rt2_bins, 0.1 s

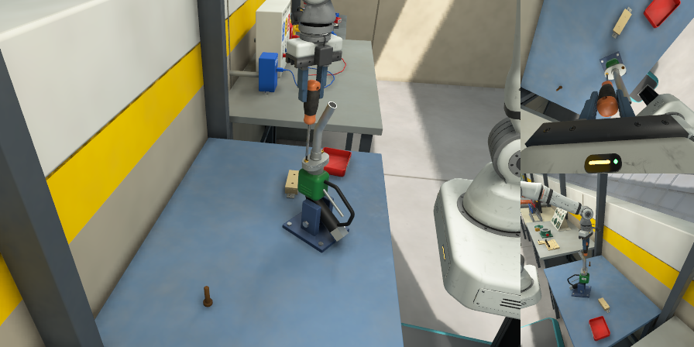R 495 -34 397, 0 0 -100, -74 -67 0, 33. Base. Camera 383 816 744, 22 -81 -55, -97 -26 0

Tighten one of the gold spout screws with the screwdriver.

0 128 127 128 128 128 100 201 128 128 128
